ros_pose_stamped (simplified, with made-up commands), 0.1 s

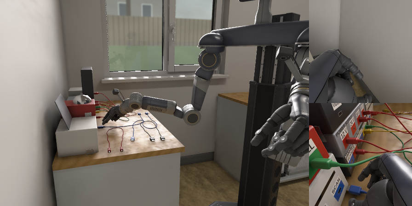R 462 -612 805, 66 -31 -68, -42 -91 0, 22, tips 15 21 125, 15 73 126, 6 43 74, -10 40 66, -22 39 59. L 526 265 995, 56 -47 -68, -65 -76 -1, 18, tips 15 -24 124, 15 -71 125, 6 -43 74, -10 -40 66, -21 -39 60. Base. Camera 934 437 1175, -60 -76 -23, -79 62 0
right_pose: {position: {x: 0.4617, y: -0.6120, z: 0.8047}, orientation: {x: 0.896, y: -0.197, z: 0.389, w: 0.087}}
right_gripper: {position: 0.0222}
right_thumb: {thumb_x: 0.0151, thumb_y: 0.0208, thumb_z: 0.1246}
right_index: {index_x: 0.0153, index_y: 0.0728, index_z: 0.1256}
right_middle: {middle_x: 0.0061, middle_y: 0.0433, middle_z: 0.0744}
right_ring: {ring_x: -0.0097, ring_y: 0.0403, ring_z: 0.0656}
right_little: {little_x: -0.0216, little_y: 0.0391, little_z: 0.0590}
left_pose: {position: {x: 0.5261, y: 0.2653, z: 0.9954}, orientation: {x: 0.861, y: -0.317, z: 0.374, w: 0.134}}
left_gripper: {position: 0.0184}
left_thumb: {thumb_x: 0.0151, thumb_y: -0.0236, thumb_z: 0.1240}
left_index: {index_x: 0.0149, index_y: -0.0706, index_z: 0.1252}
left_middle: {middle_x: 0.0064, middle_y: -0.0434, middle_z: 0.0742}
left_ring: {ring_x: -0.0096, ring_y: -0.0401, ring_z: 0.0659}
left_little: {little_x: -0.0210, little_y: -0.0394, little_z: 0.0598}
base: {forward: 0.0000, left: 0.0000, turn_left: 0.000}

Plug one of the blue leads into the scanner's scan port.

right_pose: {position: {x: 0.4638, y: -0.6201, z: 0.7949}, orientation: {x: 0.896, y: -0.197, z: 0.389, w: 0.087}}
right_gripper: {position: 0.0135}
right_thumb: {thumb_x: 0.0151, thumb_y: 0.0268, thumb_z: 0.1246}
right_index: {index_x: 0.0153, index_y: 0.0668, index_z: 0.1256}
right_middle: {middle_x: 0.0060, middle_y: 0.0434, middle_z: 0.0747}
right_ring: {ring_x: -0.0098, ring_y: 0.0403, ring_z: 0.0654}
right_little: {little_x: -0.0213, little_y: 0.0396, little_z: 0.0587}
left_pose: {position: {x: 0.5264, y: 0.2652, z: 0.9953}, orientation: {x: 0.861, y: -0.318, z: 0.374, w: 0.134}}
left_gripper: {position: 0.0186}
left_thumb: {thumb_x: 0.0150, thumb_y: -0.0236, thumb_z: 0.1240}
left_index: {index_x: 0.0148, index_y: -0.0709, index_z: 0.1249}
left_middle: {middle_x: 0.0064, middle_y: -0.0435, middle_z: 0.0745}
left_ring: {ring_x: -0.0097, ring_y: -0.0404, ring_z: 0.0652}
left_little: {little_x: -0.0208, little_y: -0.0394, little_z: 0.0600}
base: {forward: 0.0000, left: -0.0001, turn_left: 0.000}
